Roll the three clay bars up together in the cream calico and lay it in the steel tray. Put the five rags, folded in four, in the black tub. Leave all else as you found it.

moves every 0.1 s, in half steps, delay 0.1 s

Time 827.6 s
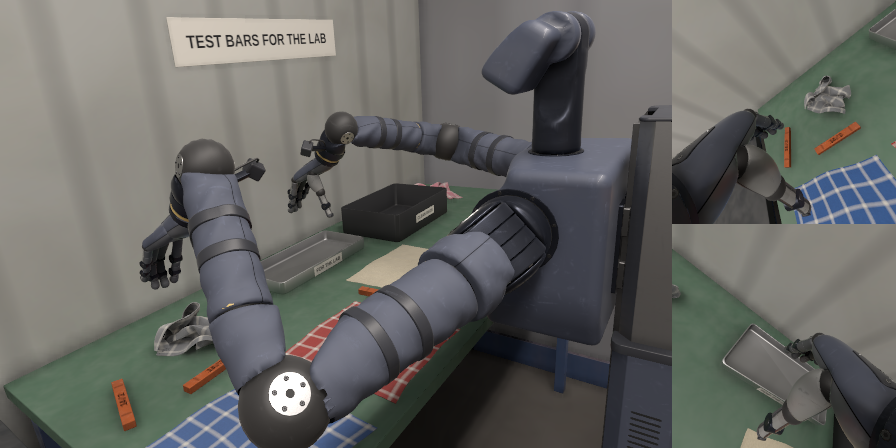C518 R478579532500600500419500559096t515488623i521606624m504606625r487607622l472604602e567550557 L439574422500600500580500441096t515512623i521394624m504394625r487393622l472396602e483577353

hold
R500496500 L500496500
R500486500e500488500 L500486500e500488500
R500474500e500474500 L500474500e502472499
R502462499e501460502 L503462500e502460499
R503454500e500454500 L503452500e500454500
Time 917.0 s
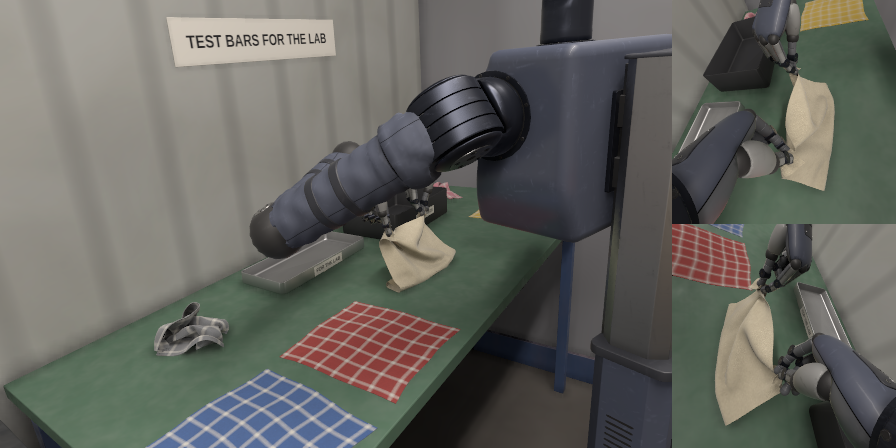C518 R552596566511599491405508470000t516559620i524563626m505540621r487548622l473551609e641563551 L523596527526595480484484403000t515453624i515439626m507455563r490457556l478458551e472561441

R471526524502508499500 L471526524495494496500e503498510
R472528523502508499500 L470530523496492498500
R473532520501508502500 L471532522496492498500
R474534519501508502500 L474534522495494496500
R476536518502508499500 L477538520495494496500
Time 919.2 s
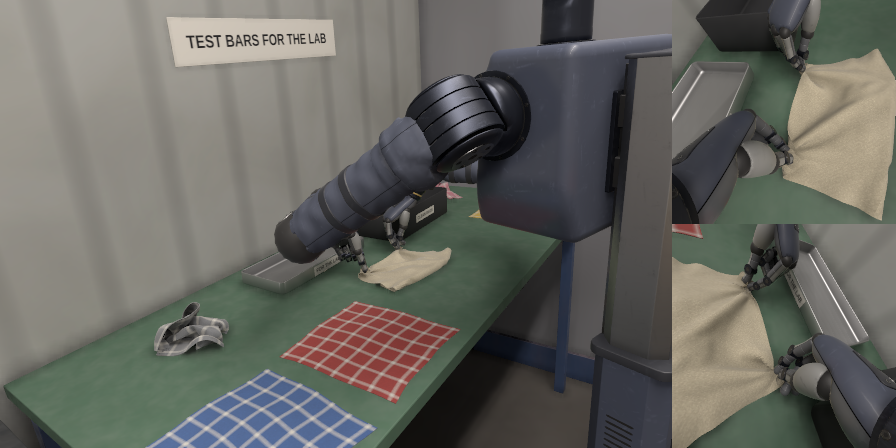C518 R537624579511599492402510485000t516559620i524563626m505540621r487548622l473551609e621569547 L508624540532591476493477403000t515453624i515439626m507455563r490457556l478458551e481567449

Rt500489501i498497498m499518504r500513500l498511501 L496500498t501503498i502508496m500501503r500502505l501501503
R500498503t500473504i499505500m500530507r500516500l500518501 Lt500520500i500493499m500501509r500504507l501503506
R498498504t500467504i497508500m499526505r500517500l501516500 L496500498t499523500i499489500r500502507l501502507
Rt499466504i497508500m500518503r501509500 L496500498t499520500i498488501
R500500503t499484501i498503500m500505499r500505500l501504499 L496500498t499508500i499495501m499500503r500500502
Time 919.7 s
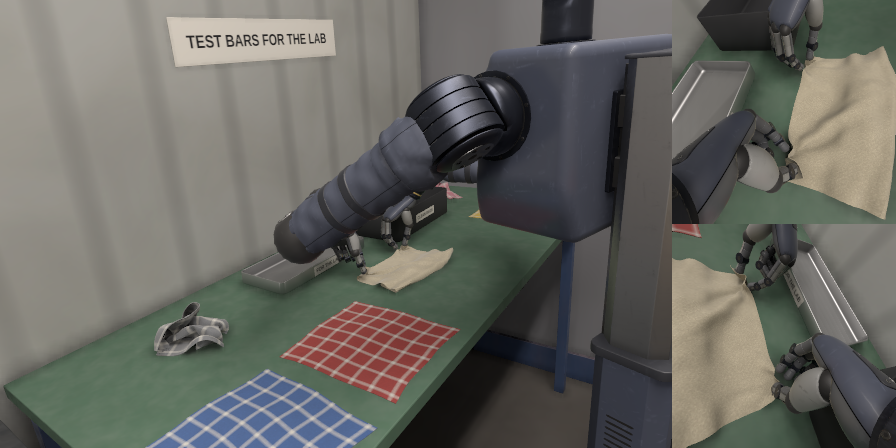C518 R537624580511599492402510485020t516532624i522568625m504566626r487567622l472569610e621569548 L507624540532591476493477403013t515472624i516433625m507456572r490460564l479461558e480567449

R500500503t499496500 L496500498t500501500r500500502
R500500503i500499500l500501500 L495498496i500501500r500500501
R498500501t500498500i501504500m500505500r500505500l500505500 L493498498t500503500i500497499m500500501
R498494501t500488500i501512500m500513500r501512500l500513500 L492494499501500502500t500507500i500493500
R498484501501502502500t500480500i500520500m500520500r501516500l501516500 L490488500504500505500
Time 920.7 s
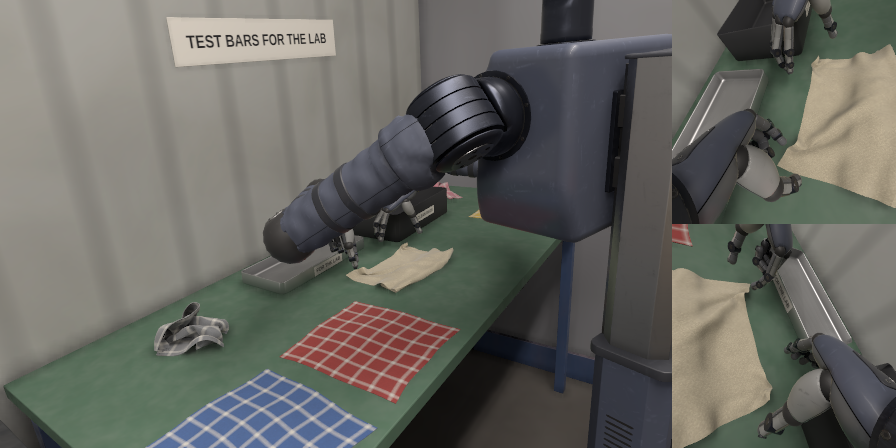C518 R536616581508600495401507489096t515489623i521605624m504605626r488603622l473599605e623568549 L502617539523596483495484401028t515483624i515423626m506456574r490460566l479461559e477565445

R506472488502514503500r500503500 L490472480508502511500e478484471
R509474476502520503500 L490472470508504511500
R515474464502524503500 L491472462508504511500
R518474454504528505500 L490472457508504511500
R520474450504532505500 L489472456508506511500
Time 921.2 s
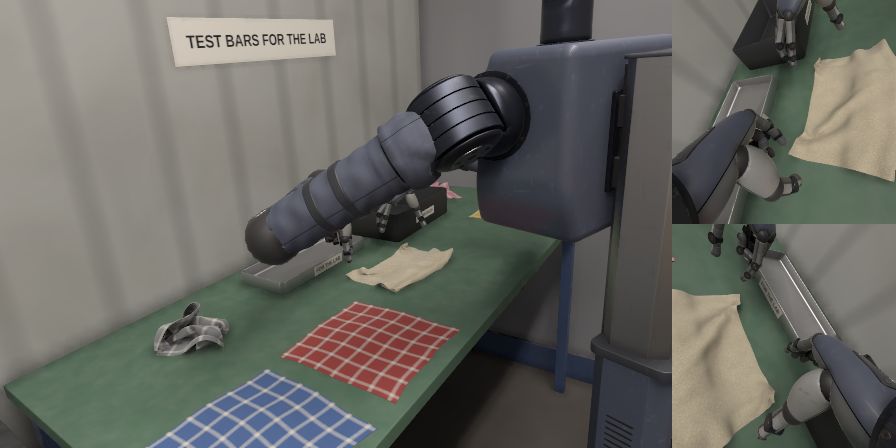C518 R539609574504600496400504507096t515488623i521606624m504606626r488607622l473602604e632570548 L499610532512599491494491401028t515483624i515423626m506456574r490460566l479461559e471561436

R523476448502532503500 L489474456507506510500
R523478448503532500500 L489476456506506508500
R520482450503530500500 L490478457506504508500
R516484455503526500500e517508490 L491480462506504508500
R512486463500522500500 L493484470505504506500
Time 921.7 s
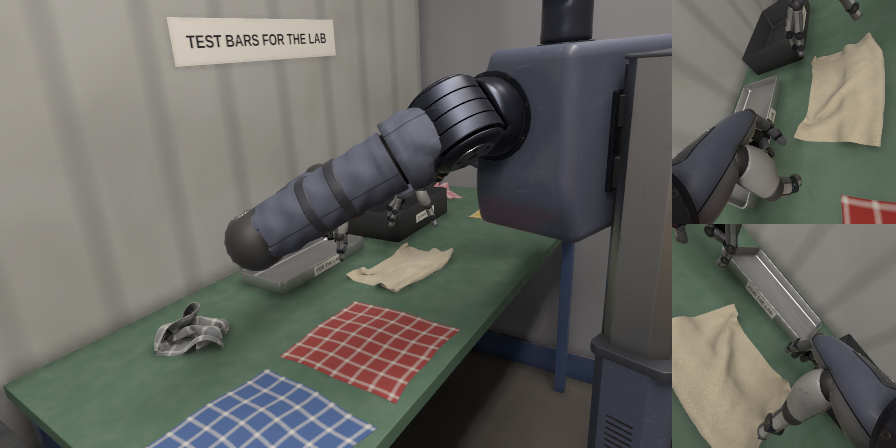C518 R544603561500600499407500536096t515488623i521606624m504606626r488607622l473602604e643574543 L496603520502600497490498401028t515483624i515423626m506456574r490460566l479461559e466557423

R510488473500516500500 L493488478504502505500
R506494485500508500500 L496494488
L499498496
hold
hold
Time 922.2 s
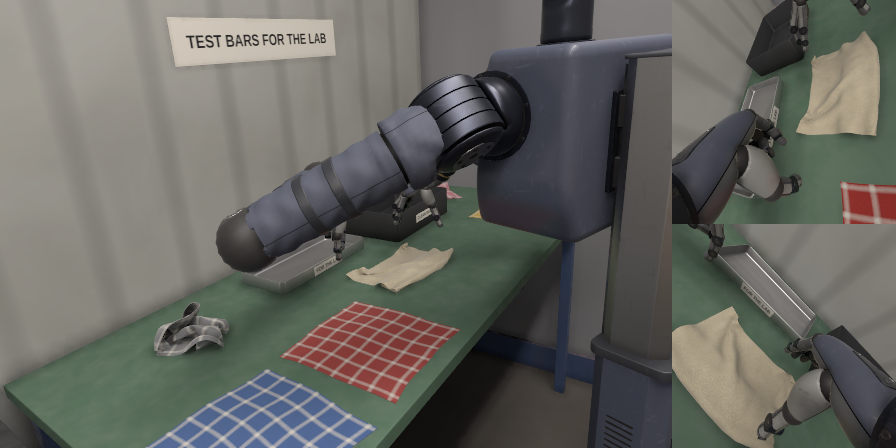C518 R546601556500600500411500545096t515488623i521606624m504606626r488607622l473602604e645575542 L495601516500600500489500401029t515483624i515423626m506456574r490460566l479461559e465555417

hold
R503500500
R504500502500502500500 B500500502
R504500502 L498500497 B500500505
R504500502 L495500494 B500500508
R507500502 L493500490500498500500 B500500510
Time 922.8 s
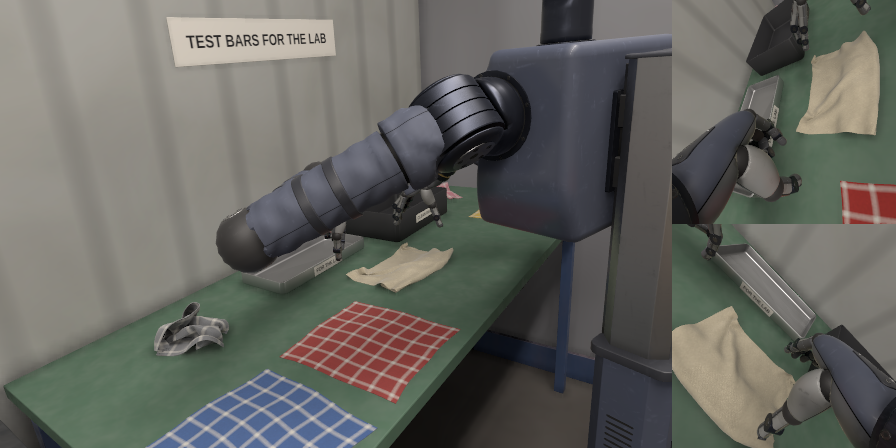C518 R546601556500600500411500545096t515488623i521606624m504606626r488607622l473602604e645575542 L494601516500600500489500401029t515483624i515423626m506456574r490460566l479461559e465555416

R510500503500502500500 L494500492 B500500511
R514500505500504500500 L495500494500498500500 B500500513
R519500508500504500500 L496498495 B500500515
R522500509500504500500 L495498494500498500500 B500500516
R524500509500506500500 L495500494 B500500517
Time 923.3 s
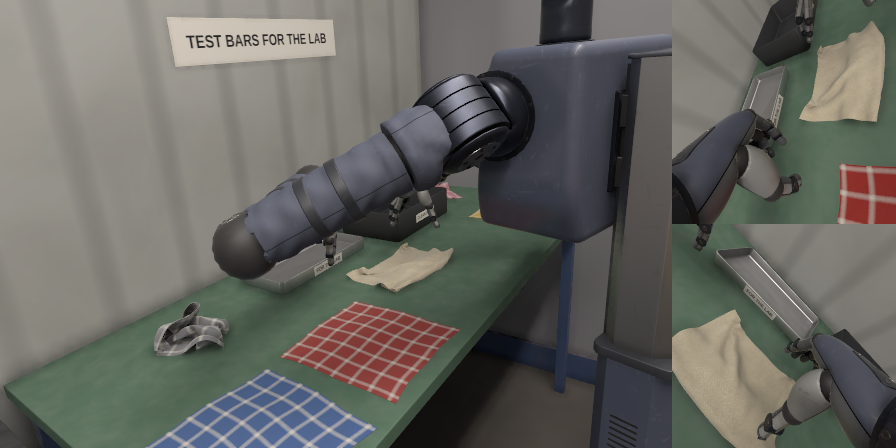C518 R544601555500600500410500543096t515488623i521606624m504606626r488607622l473602604e643574544 L489601509500600499495499400029t515483624i515423626m506456574r490460566l479461559e466554408

R526500511500506500500 L496500495500498500500 B500500519
R527500512500506500500 L499500496 B500500520
R530500513500508500500 L498500494 B500500521
R532500513500508500500 L496500495500498500500 B500500522
R535500514500508500500 L498498497 B500500523
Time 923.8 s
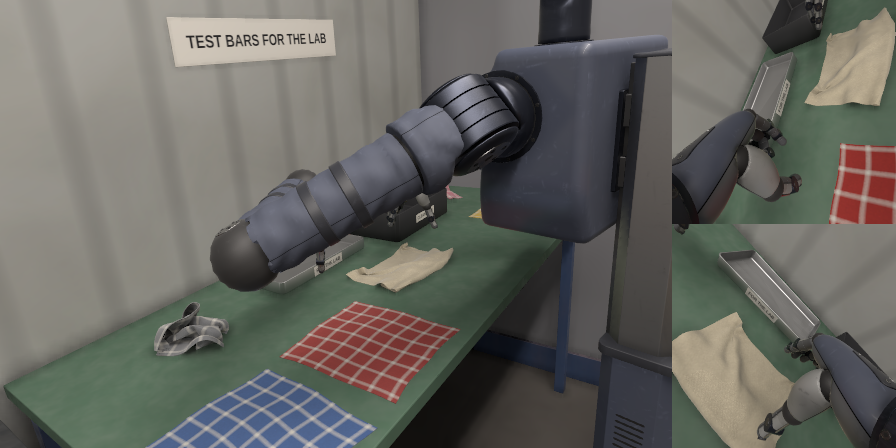C518 R542601554500600500409500542096t515488623i521606624m504606626r488607622l473602604e642573547 L483601500500600499504499400029t515483624i515423626m506456574r490460566l479461559e468554397

R536498515500508500500 L499500496 B500500524
R536500515500508500500 B500500524
R538500517500510500500 L499500498 B500500524
R540500517499510498500 B500500524
R539500518502510499500 B500500524
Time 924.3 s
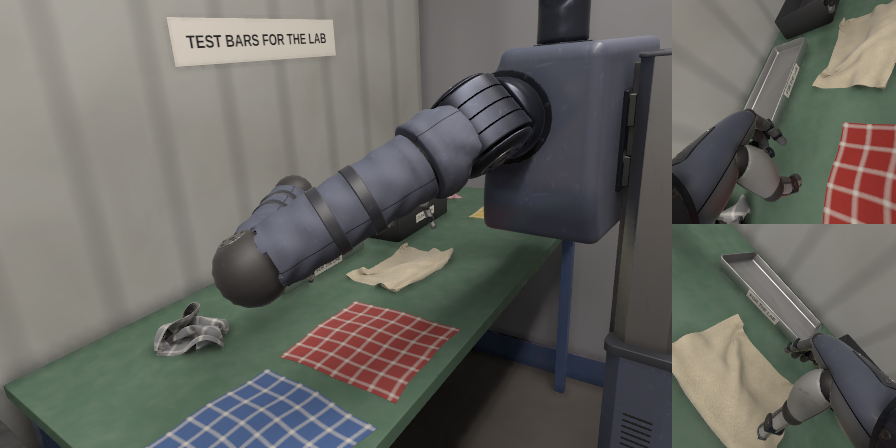C518 R541601554499600500409500541096t515488623i521606624m504606626r488607622l473602604e642569551 L478601488500600499513499401029t515483624i515423626m506456574r490460566l479461559e472554385

R538500517500510500500 B500500524
R539500516500508500500 B500500523
R539500516500508500500 B500500523
R538500517500510500500 L501500502 B500500522
R538500517499510498500 L502500503 B500500521
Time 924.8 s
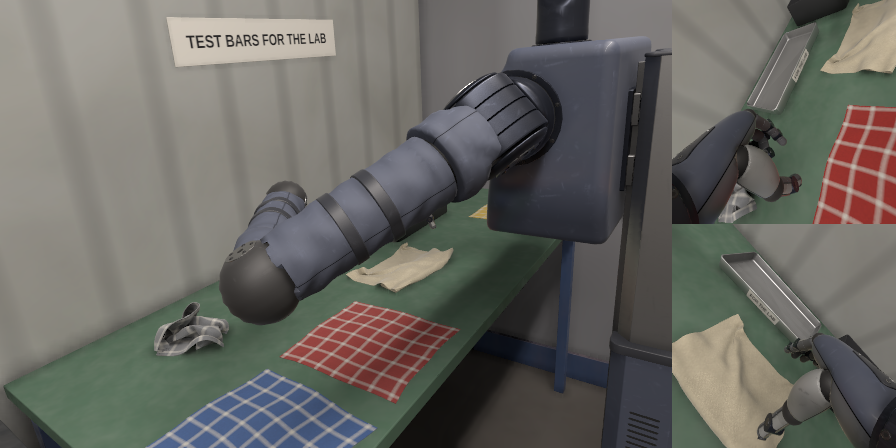C518 R541601554499600500409499541096t515488623i521606624m504606626r488607622l473602604e643564555 L473601478500600499522500402029t515483624i515423626m506456574r490460566l479461559e477554374

R536500515500508500500 L502500503 B500500520
R535500516500508500500 L501500504 B500500519
R534500515500508500500 L501500504500502500500 B500500517
R531500514502508499500 L502500506 B500500515
R528500511500506500500 L502498506 B500500514
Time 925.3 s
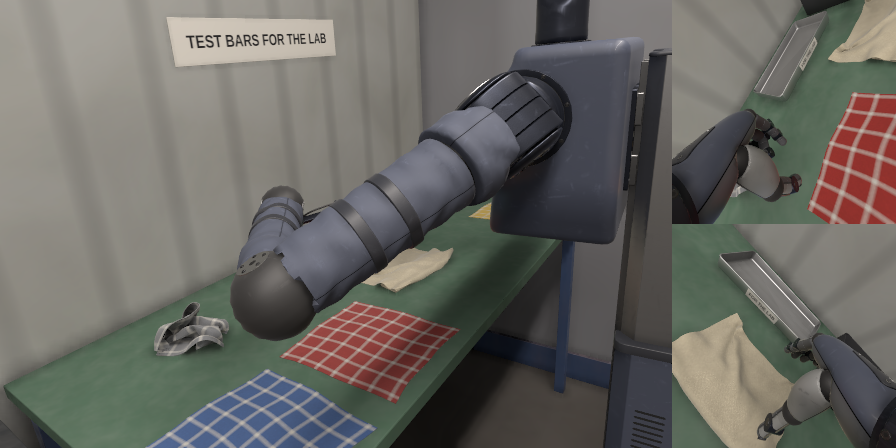C518 R542601554499600500409500542096t515488623i521606624m504606626r488607622l473602604e644555559 L471601469500600499529499404029t515483624i515423626m506456574r490460566l479461559e482554366

R526500511500506500500 L502498506 B500500512
R523500510500506500500 L502500506500502500500 B500500510
R520500510e515464506 L502500506 B500500509
R518500507499504498500e510466507 L500500507500502500500 B500500507
R514500505 L500500507 B500500505
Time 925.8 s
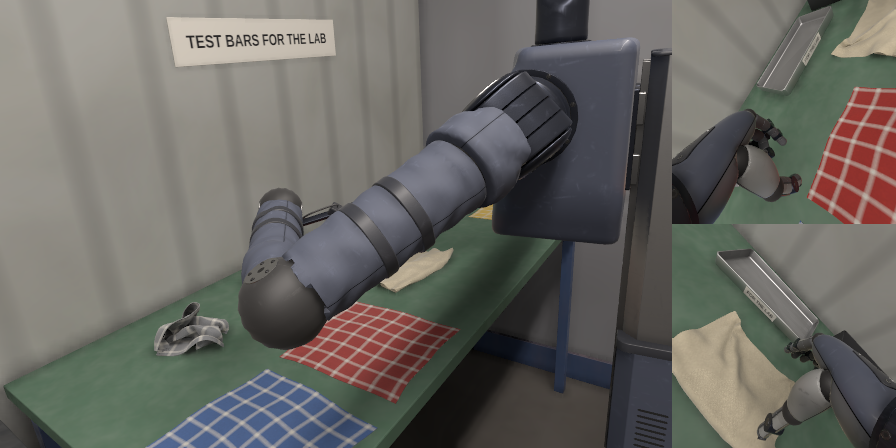C518 R543601555499600500409499542096t515488623i521606624m504606626r488607622l473602604e645546562 L470601466500600499532499405029t515483624i515423626m506456574r490460566l479461559e484555363

R512500506500504500500 L502500509500502500500
R511500504 L503500508
R508500501 L503500508500502500500
R507500502 L502500506
hold
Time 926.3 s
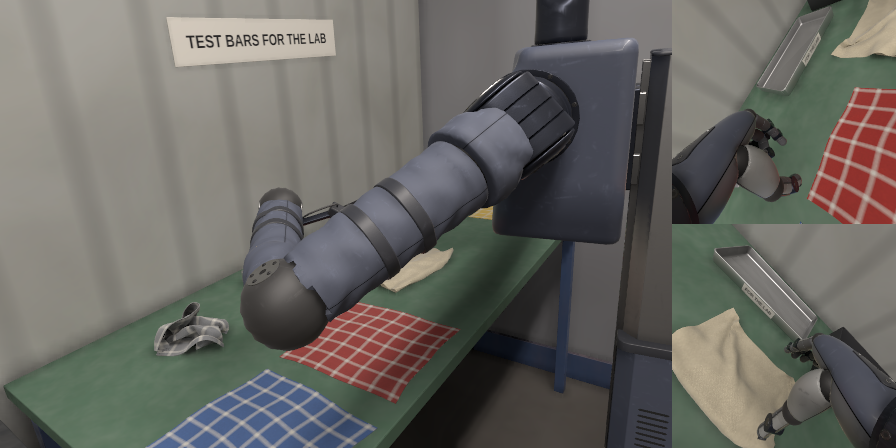C518 R545601556500600500410500544096t515488623i521606624m504606626r488607622l473602604e645540564 L470601467500600499531499405029t515483624i515423626m506456574r490460566l479461559e484555364

hold
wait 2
Rr500493501l499502499
Ri501500500m501500500r500466498l501485505
Ri502500500r501439474l504454499
Ri502500500m502500500r502447453l507439473
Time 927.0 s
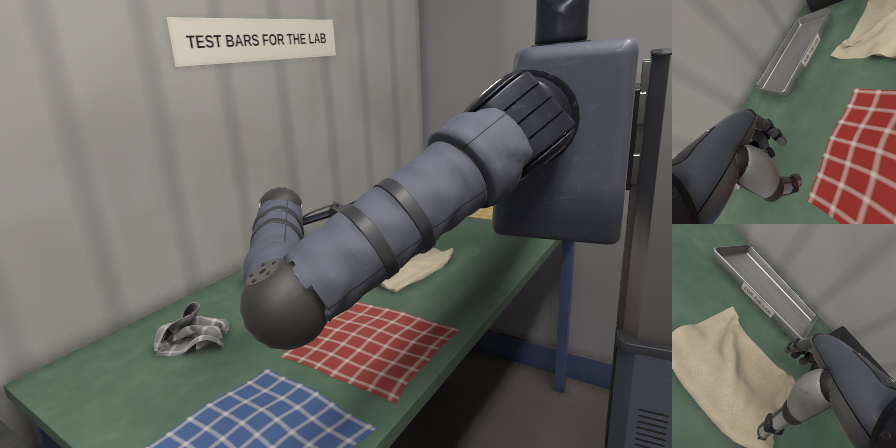C518 R546601556500600500410500544096t515488623i521606624m505606626r488594623l472598605e646539564 L470601467500600499531499405029t515483624i515423626m506456574r490460566l479461559e484555364

Rr500473451l504458453
Rr501494475l502486461
Rl500499484
Rr501500498
R500504493500504500500t500501501i500496502m500499500r500500496l500501496
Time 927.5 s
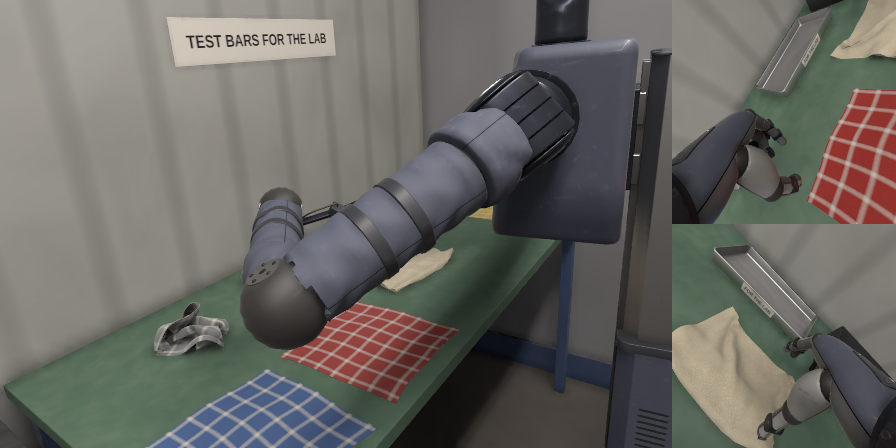C518 R546601556500600500410500544096t515488623i523606624m506606626r490540570l479538563e646539564 L470601467500600499531499405029t515483624i515423626m506456574r490460566l479461559e484555364

R498512481500512500500t500509502i500492502m500495500l501501496
R497520470500518500500t500502501i500497501m500499500
R497526462500524500500t500511503i500496501m500494501r500500498l500501498
R497528460502524499500t500498500i501505499m500499500r500500499l500501500
R497530462502522499500
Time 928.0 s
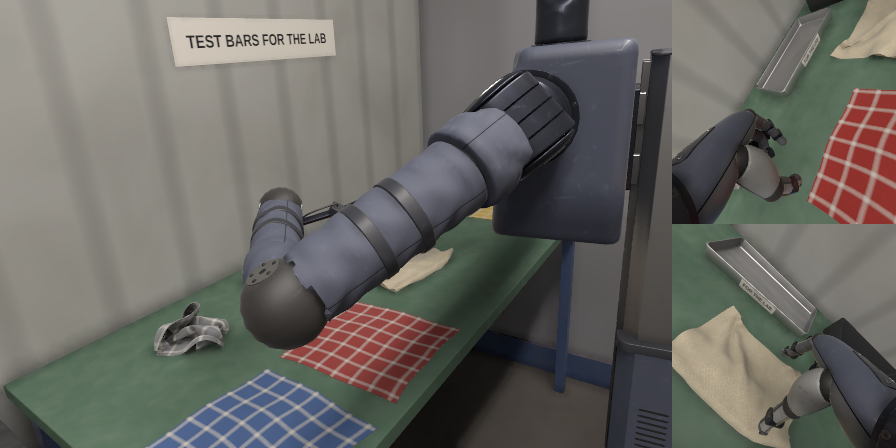C518 R545605550500600500416500555091t515494625i523598627m506603626r490540566l479539559e644552560 L470601467500600499531499405029t515483624i515423626m506456574r490460566l479461559e484555364

R496530468500518500500l500500501
R499534476500514500500i500503499
R500534483500510500500
R500532487500506500500
R500524490
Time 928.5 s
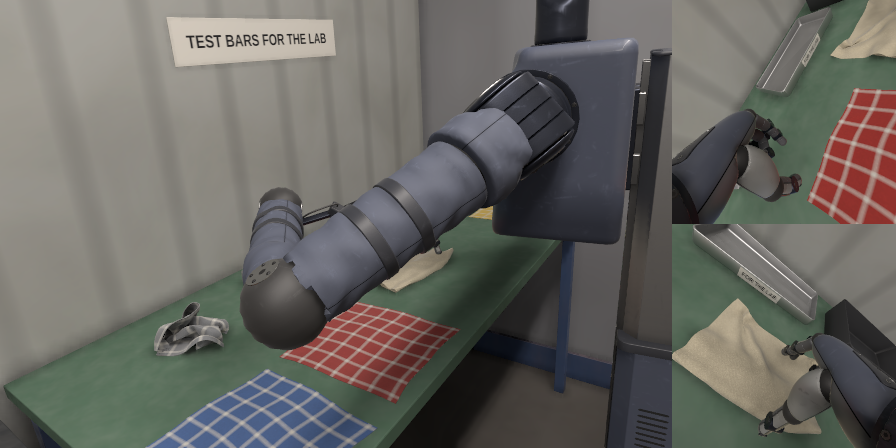C518 R544613542500600500426500567095t515491624i524600626m506602626r490540566l478539560e640568552 L470601467500600499531499405029t515483624i515423626m506456574r490460566l479461559e484555364

R501512494500502500500
hold
hold
R501510502
R502522503500502500500
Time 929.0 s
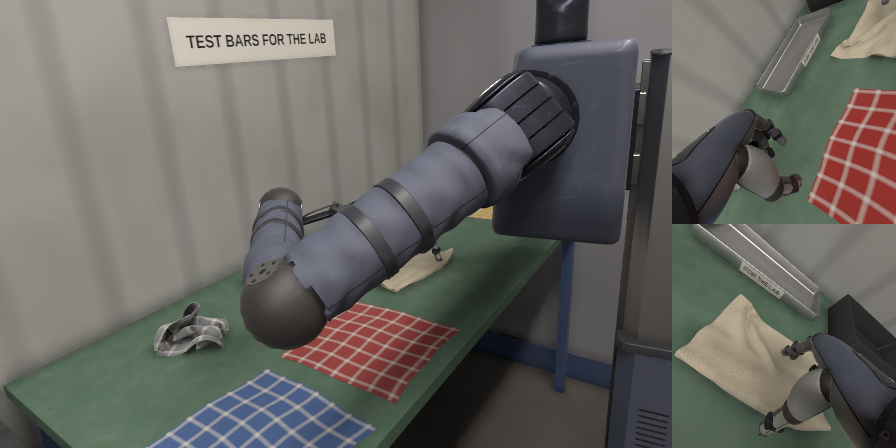C518 R544616541500600500427500569095t515491624i524600626m506602626r490540566l478539560e640570550 L470601467500600499531499405029t515483624i515423626m506456574r490460566l479461559e484555364

R504528505
R504528505500502500500
R501522502
R500518500
R500514500
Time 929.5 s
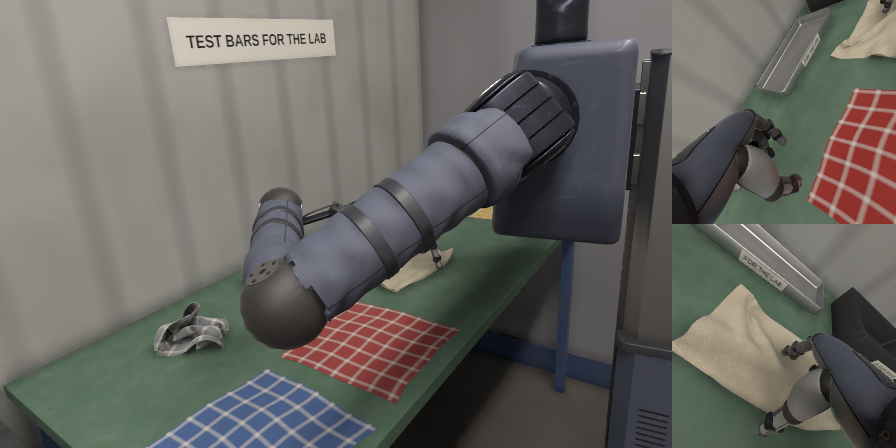C518 R545623542500600500428500570095t515491624i524600626m506602626r490540566l478539560e641571549 L470601467500600499531499405029t515483624i515423626m506456574r490460566l479461559e484555364

R500512500
R500510500
R500506500
hold
hold
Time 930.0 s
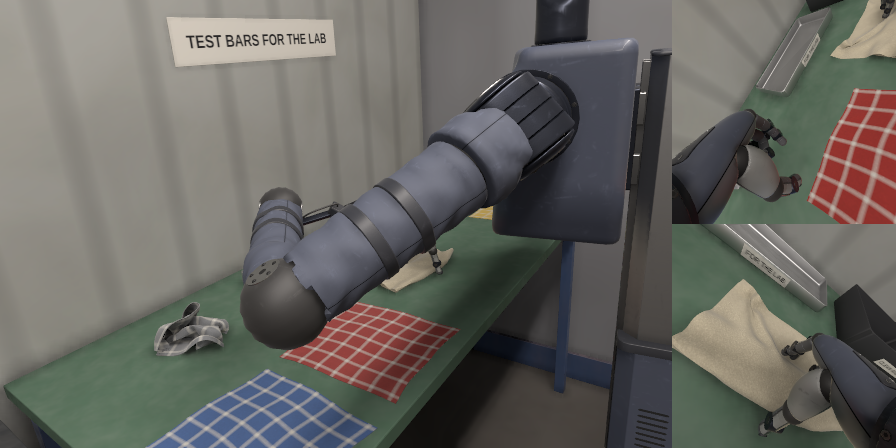C518 R545626542500600500428500570095t515491624i524600626m506602626r490540566l478539560e641572548 L470601467500600499531499405029t515483624i515423626m506456574r490460566l479461559e484555364

Rt500506500i500500499m500496500
Ri500500499
Rt500505500m500496500
Rt500505500m500495500
Rt500506500
Ri500506498m500495500
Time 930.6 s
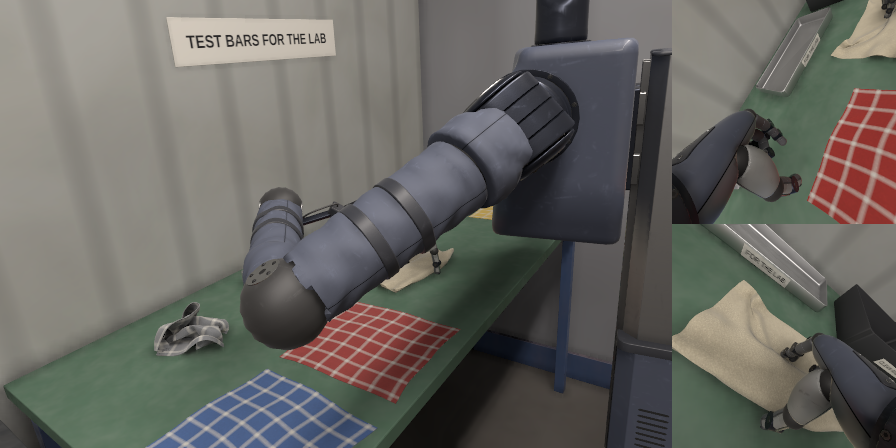C518 R545626542500600500428500570083t515498624i523596627m506597625r490540566l478539560e641572548 L470601467500600499531499405029t515483624i515423626m506456574r490460566l479461559e484555364

Rt500505500i500508498m500495500
Rt500506500m500495500
Rm500495500
Rt500505500m500495500
Rt500505500m500495500
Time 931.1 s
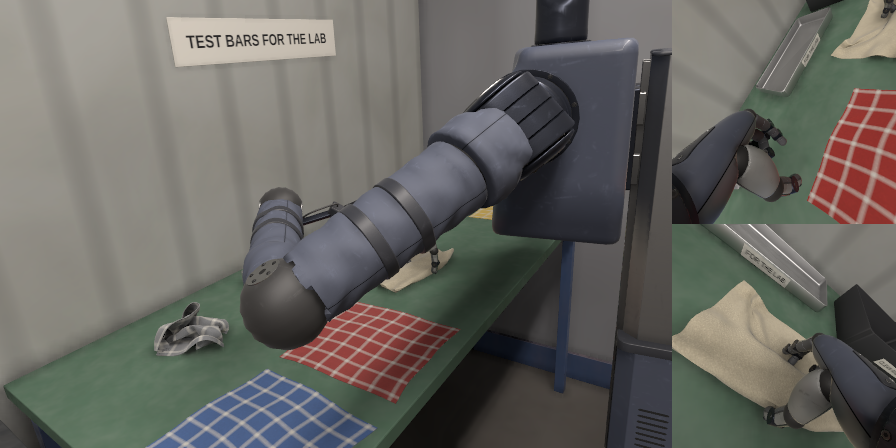C518 R545626542500600500428500570074t515507624i523603625m506589626r490540566l478539560e641572548 L470601467500600499531499405029t515483624i515423626m506456574r490460566l479461559e484555364

Rm500495500
Rt500504500m500495500
Rm500495500
Rt500504500m500495500
hold
Rm500498500
Rm500499499
Rt500507500i500497501m500496499l501500499
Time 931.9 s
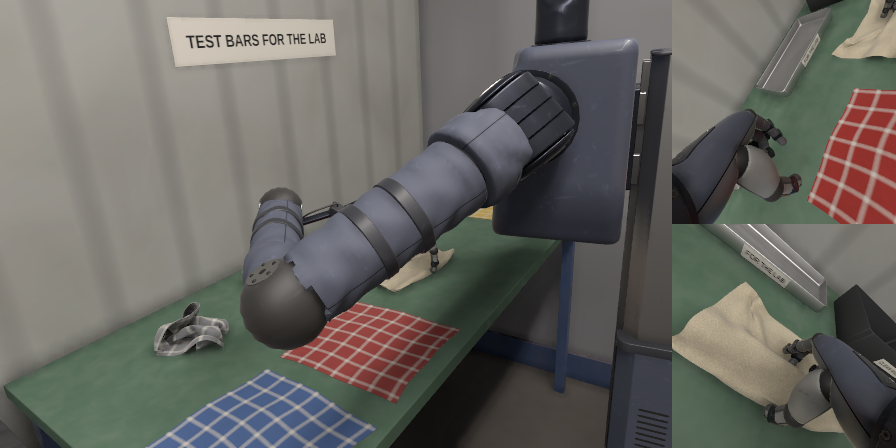C518 R545626542500600500428500570070t515509624i523603625m506585626r490540566l478539560e641572548 L470601467500600499531499405029t515483624i515423626m506456574r490460566l479461559e484555364

Rt501515499i500493502m500491498r500500497l501500497
Rt501522497i500490503m500488498
Rt501522497i500492502r500500497l501500497
Ri500495501m500487498r500500497l501500498
Ri500498500m500485498l500500498
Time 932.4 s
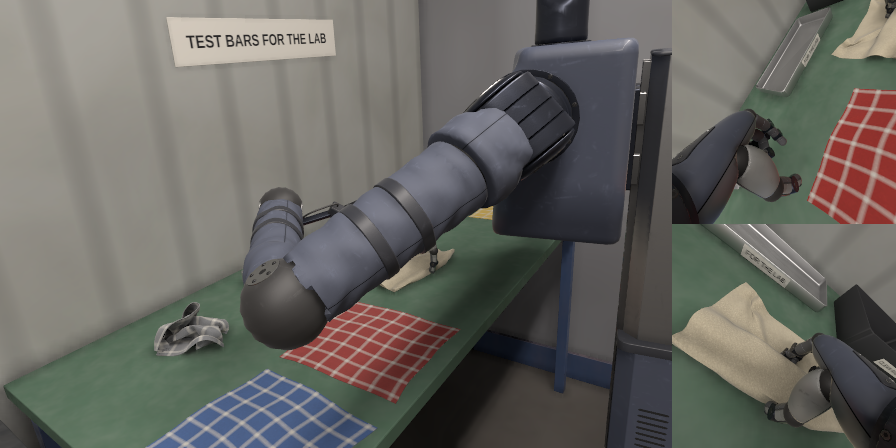C518 R545626542500600500428500570062t516513624i523592628m506587625r490540562l479540556e641572548 L470601467500600499531499405029t515483624i515423626m506456574r490460566l479461559e484555364

Rt500521497r500500497l500500498
Ri500499500m500484498l500500498
Ri500499500r500501497l500501498
Rl500501498
R502502499
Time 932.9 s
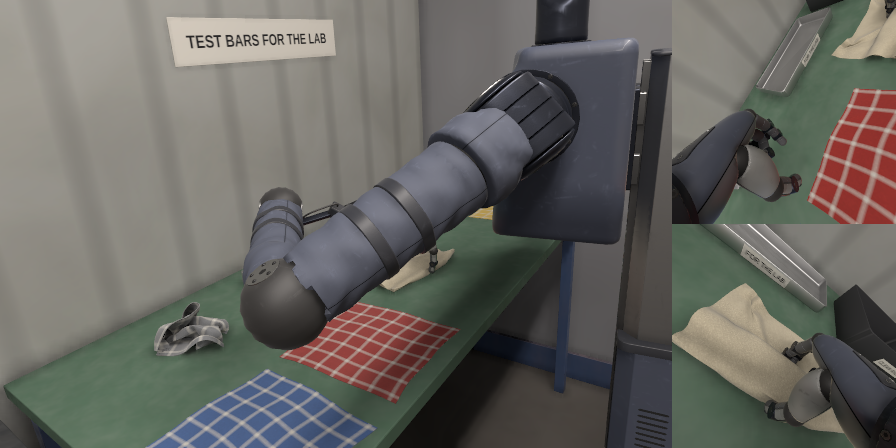C518 R545626542500600500428500570061t516513624i523590628m506587626r490540558l478540553e641572547 L470601467500600499531499405029t515483624i515423626m506456574r490460566l479461559e484555364

Rm500483497r500501499l500501498
hold
Rr500501499
Rr500502499
hold
hold
Rr499501500
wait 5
R500498500
R500494500
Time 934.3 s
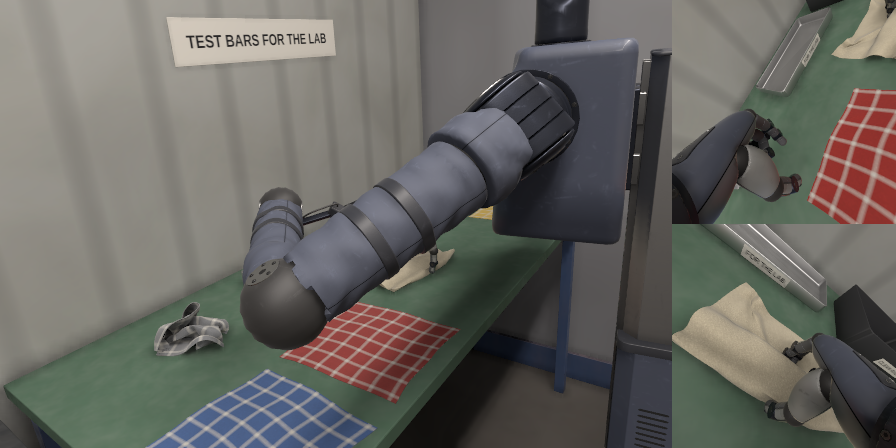C518 R545626542500600500428500570060t516514624i523590628m506587625r490543556l478541551e641572547 L470601467500600499531499405029t515483624i515423626m506456574r490460566l479461559e484555364

R498492501
R498488501
R498486501
R498486501
R497482502
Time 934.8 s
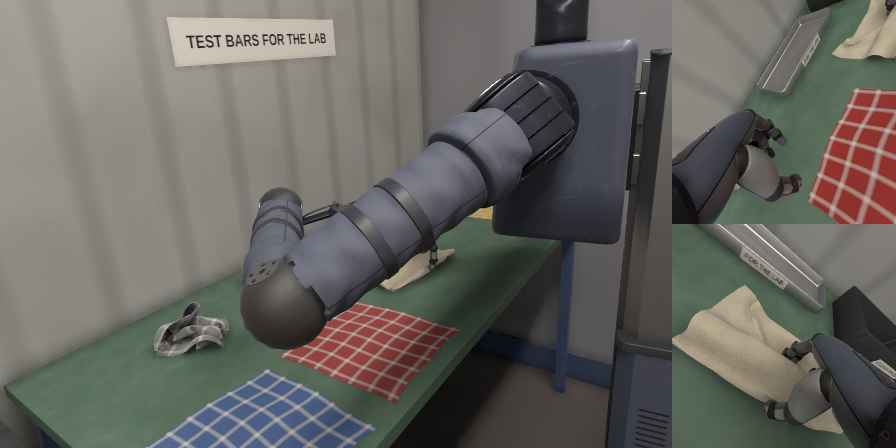C518 R545624542500600500428500570060t517514624i523590628m506587625r490543556l478541551e641572548 L470601467500600499531499405029t515483624i515423626m506456574r490460566l479461559e484555364

R494480505
R491478504
R489478506500498500500
R490482507
R492486506
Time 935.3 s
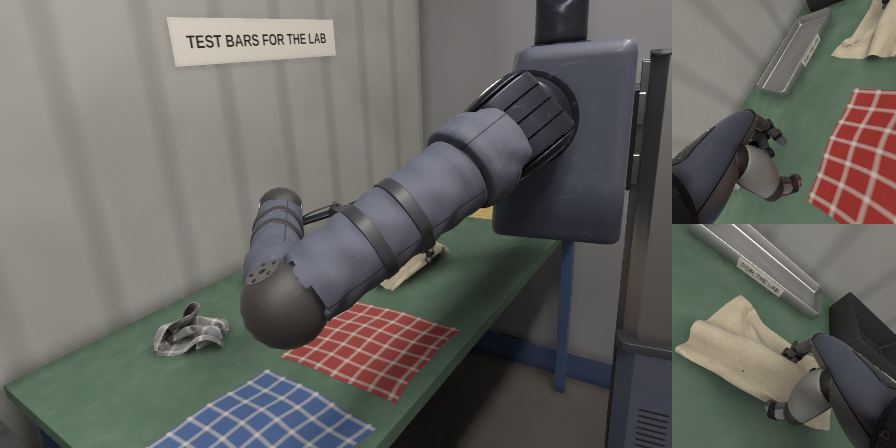C518 R543619544500600500428500569060t517514624i523590628m506587625r490543556l478541551e639571550 L470601467500600499531499405029t515483624i515423626m506456574r490460566l479461559e484555364

R497492502
hold
hold
hold
R500498500
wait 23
R497484500e493494508
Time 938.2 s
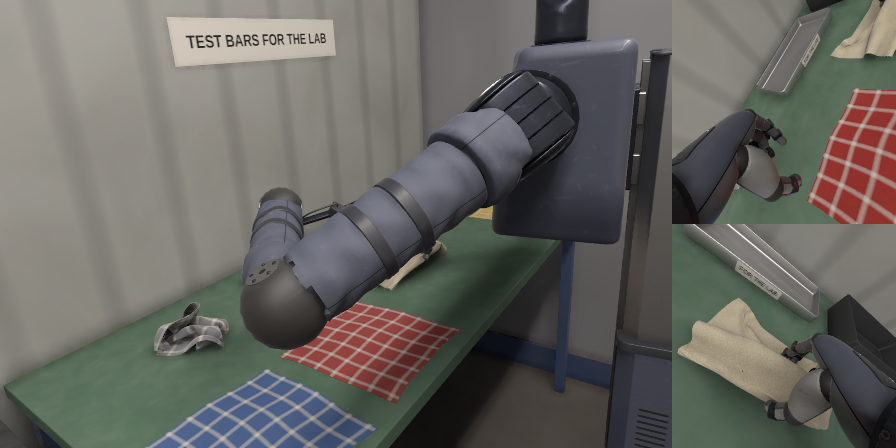C518 R542617544500600500428500569060t517514624i523590628m506587625r490543556l478541551e638571550 L470601467500600499531499405029t515483624i515423626m506456574r490460566l479461559e484555364

R492472499500498500500e487492512
R489462498
R489458498500498500500
R484458499500498500500
R483462498500496500500
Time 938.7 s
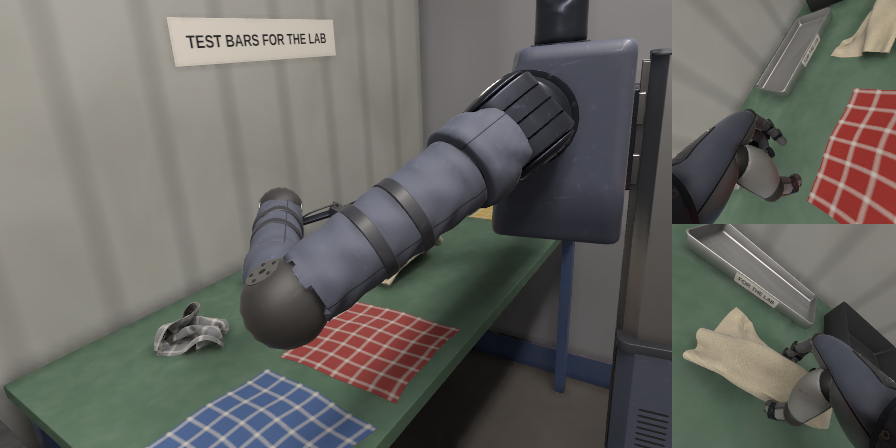C518 R540610544500600500427500568060t517514624i523590628m506587625r490543556l478541551e635570553 L470601467500600499531499405029t515483624i515423626m506456574r490460566l479461559e484555364

R480468497
R479470498500498500500
R473472498500496500500
R470474497
R468476497500498500500
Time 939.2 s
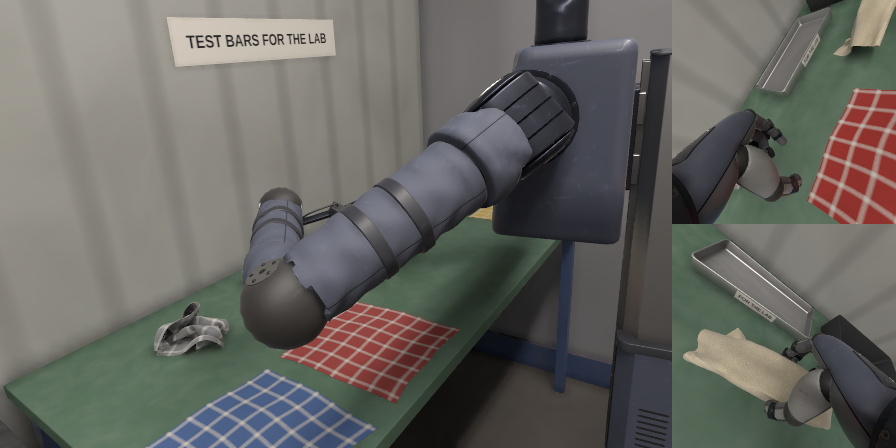C518 R534602544500600500425500566060t517514624i523590628m506587625r490543556l478541551e628571554 L470601467500600499531499405029t515483624i515423626m506456574r490460566l479461559e484555364

R466476498500498500500
R463480498500496500500
R463484498
R463488498501498502500
R464490499501498502500
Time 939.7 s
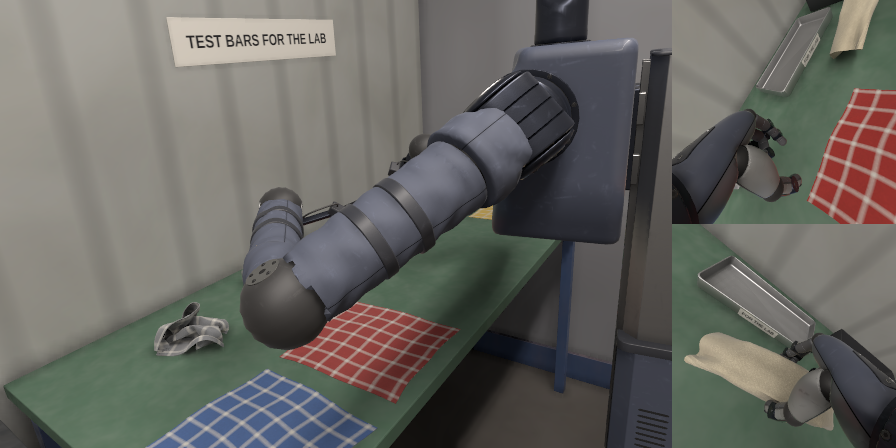C518 R525597543500600500423500564060t517514624i523590628m506587625r490543556l478541551e616574554 L470601467500600499531499405029t515483624i515423626m506456574r490460566l479461559e484555364

R464494499500498500500
R462498499500498500500
R459502498500498500500
R460502500500498500500
R461500502501498502500
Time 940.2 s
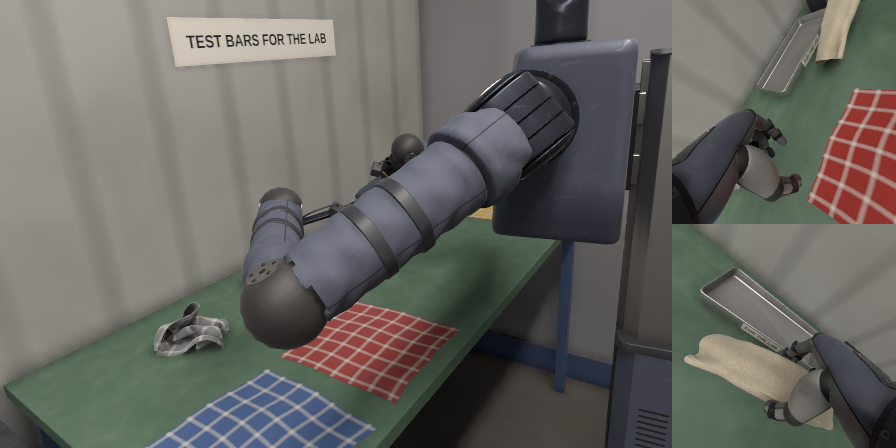C518 R514596543500600500422500563060t517514624i523590628m506587625r490543556l478541551e605577553 L470601467500600499531499405029t515483624i515423626m506456574r490460566l479461559e484555364

R463500500501498502500
R470502500
R478500501500498500500
R489500498
R497498500
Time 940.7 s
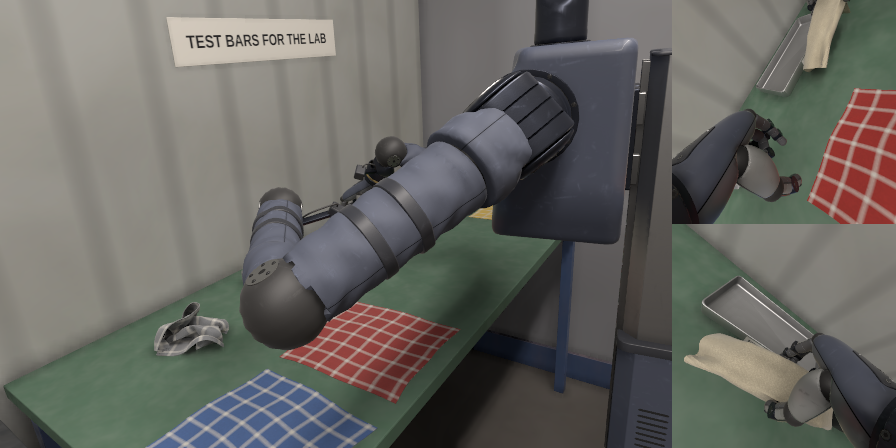C518 R505597543500600500421500561060t517514624i523590628m506587625r490543556l478541551e597577551 L470601467500600499531499405029t515483624i515423626m506456574r490460566l479461559e484555364

hold
hold
hold
hold
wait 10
R489504506
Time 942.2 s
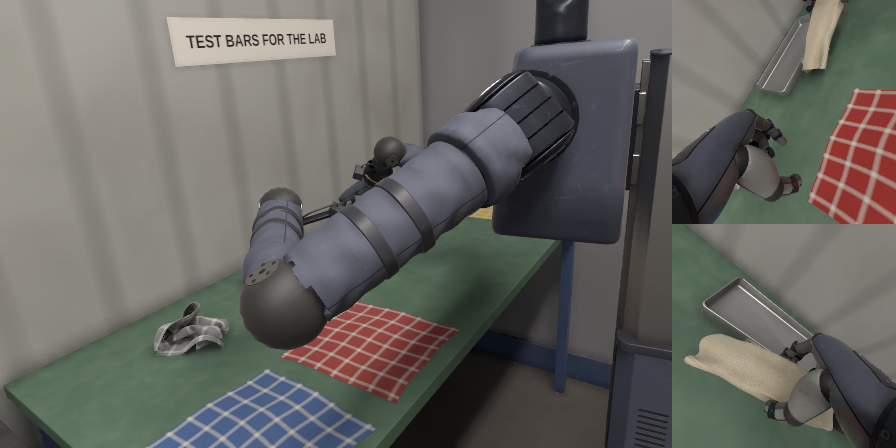C518 R505597543500600500421500561060t517514624i523590628m506587625r490543556l478541551e597577551 L470601467500600499531499405029t515483624i515423626m506456574r490460566l479461559e484555364

R478512514
R470516520
R467518522
R465520524
R467518522e480494500
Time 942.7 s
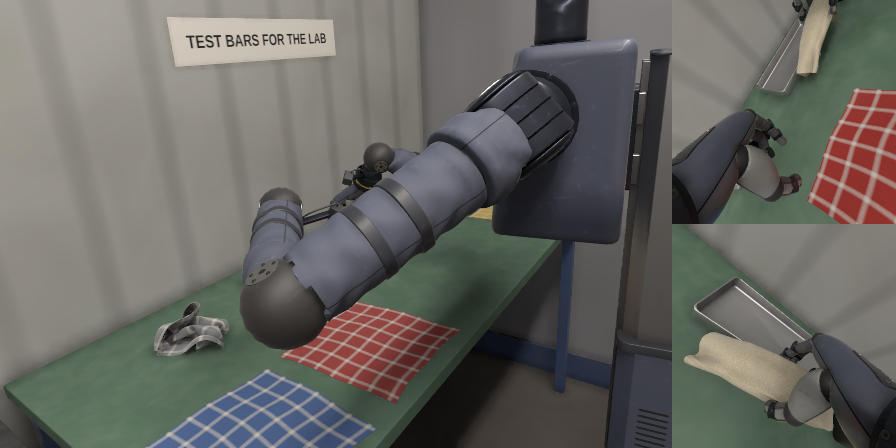C518 R498601548501600500421500561060t517514624i523590628m506587625r490543556l478541551e593577550 L470601467500600499531499405029t515483624i515423626m506456574r490460566l479461559e484555364

R470516520
R472516519
R472514519
R473514518
R475514516
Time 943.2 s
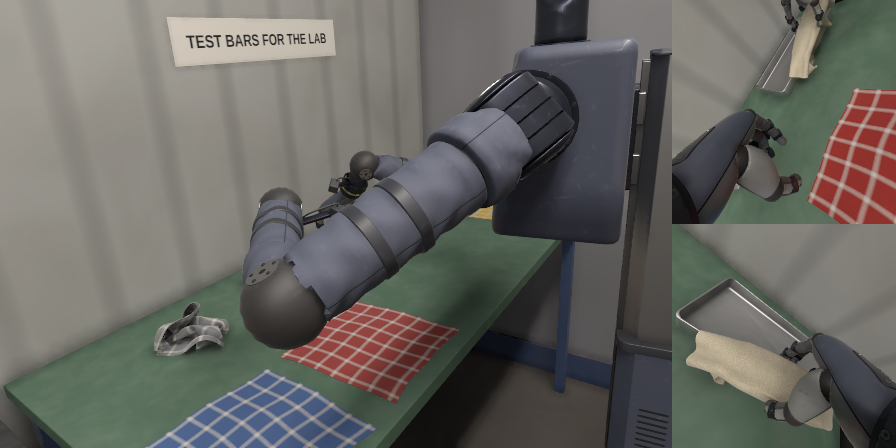C518 R490606554501600500421500561060t517514624i523590628m506587625r490543556l478541551e588576549 L470601467500600499531499405029t515483624i515423626m506456574r490460566l479461559e484555364

R476512518
R476510518
R478512517
R478510517
R478510517
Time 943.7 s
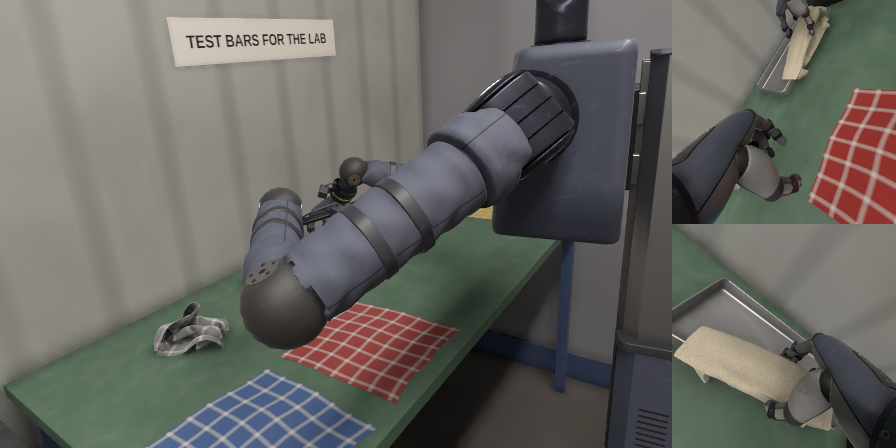C518 R483610558501600500421500561060t517514624i523590628m506587625r490543556l478541551e583576548 L470601467500600499531499405029t515483624i515423626m506456574r490460566l479461559e484555364

R478508514
R478508514
R479506516
R481508514
R482508513
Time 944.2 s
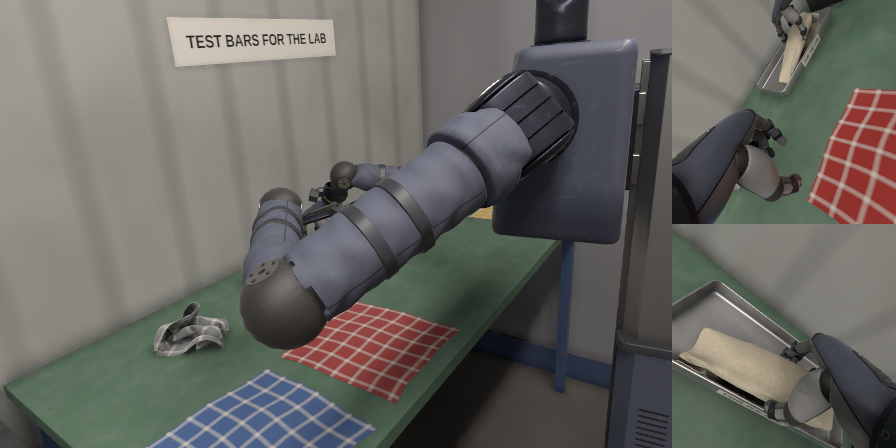C518 R477613563500600500421500561060t517514624i523590628m506587625r490543556l478541551e577574546 L470601467500600499531499405029t515483624i515423626m506456574r490460566l479461559e484555364

R482508513
R484508512
R484510509
R486510511
R486510511
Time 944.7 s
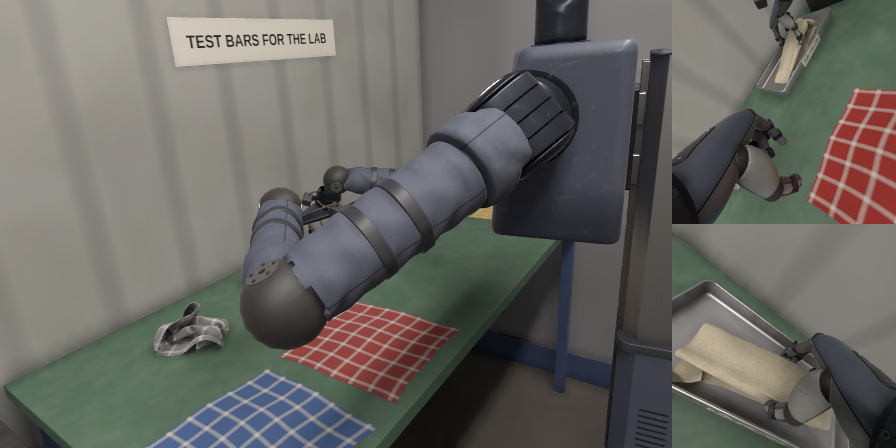C518 R473616566501600500421500561060t517514624i523590628m506587625r490543556l478541551e573573545 L470601467500600499531499405029t515483624i515423626m506456574r490460566l479461559e484555364

R487512510
R489512508
R490510507
R489510506
R492512506
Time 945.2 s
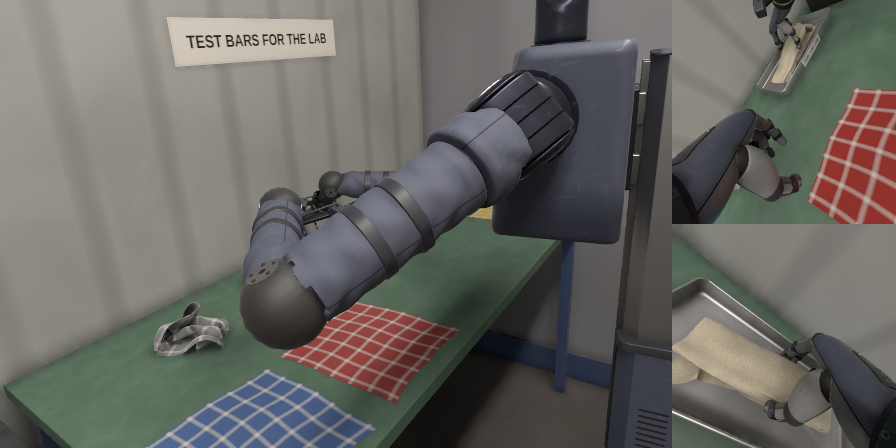C518 R469620569500600500421500561060t517514624i523590628m506587625r490543556l478541551e569572543 L470601467500600499531499405029t515483624i515423626m506456574r490460566l479461559e484555364

R492512506
R494512505
R494512505
R495510504
R497506502
